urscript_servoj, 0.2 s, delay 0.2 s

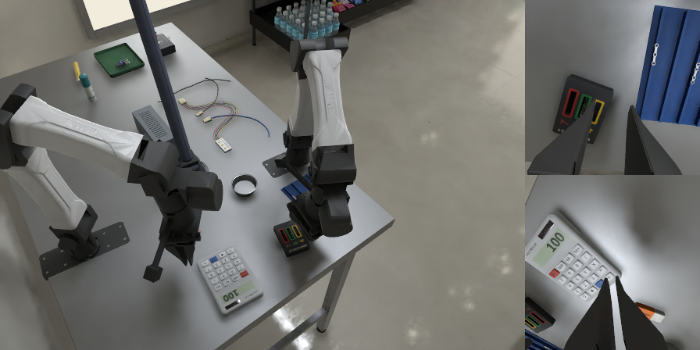R joints 53 -5 116 63 90 -95, 264 -107 94, 6 8 -99, -53 -84 -10, 8. L joints 23 7 116 64 84 24, 251 177 50, -15 -6 -99, -2 100 -6, 37. Camera 670 -161 814, -56 32 -76, 49 87 0
servoj([0.9184, -0.0819, 2.0178, 1.1051, 1.5737, -1.6632]) # right
rq_move(226) # right
servoj([0.4086, 0.1232, 2.0173, 1.1146, 1.4580, 0.4228]) # left
rq_move(129) # left

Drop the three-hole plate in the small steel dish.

servoj([0.8713, -0.1184, 2.0331, 1.1332, 1.5658, -1.6728]) # right
servoj([0.4479, -0.2139, 2.3173, 1.0563, 1.5544, 0.5675]) # left
rq_move(167) # left
